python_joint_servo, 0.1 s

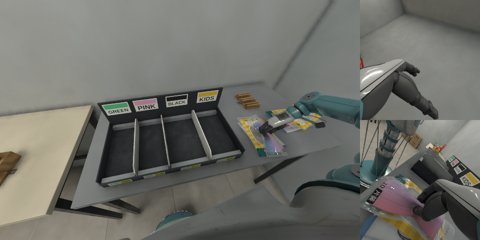R joints 46 82 -70 54 141 -79 -119, 322 -577 39, 1 4 -100, 26 96 4, 2, tips 15 38 122, 21 54 124, 4 56 124. L joints 140 62 -24 134 69 -115 136, 207 298 752, 83 -50 24, -45 -86 -24, 96, tips 15 12 123, 21 -106 124, 4 -106 125. Torso joints 340. Base. Head -20 48. Camera 131 -27 555, 63 -23 -74, -34 -94 0
right.servo_j([0.805, 1.423, -1.220, 0.949, 2.454, -1.376, -2.085])
right.gripper.move(0.002)
right.move_thumb(0.015, 0.038, 0.122)
right.move_index(0.021, 0.054, 0.124)
right.move_middle(0.004, 0.056, 0.124)
left.servo_j([2.443, 1.084, -0.413, 2.344, 1.202, -2.008, 2.372])
left.gripper.move(0.096)
left.move_thumb(0.015, 0.012, 0.123)
left.move_index(0.021, -0.106, 0.124)
left.move_middle(0.004, -0.106, 0.125)
torso.move(0.340)
base.move(0.000, 0.000, 0.000)
head.move(-0.349, 0.838)

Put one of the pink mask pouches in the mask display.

right.servo_j([0.805, 1.422, -1.220, 0.947, 2.454, -1.376, -2.086])
right.gripper.move(0.000)
right.move_thumb(0.016, 0.043, 0.121)
right.move_index(0.021, 0.049, 0.122)
right.move_middle(0.004, 0.053, 0.123)
left.servo_j([2.444, 1.083, -0.413, 2.344, 1.201, -2.008, 2.372])
head.move(-0.347, 0.839)
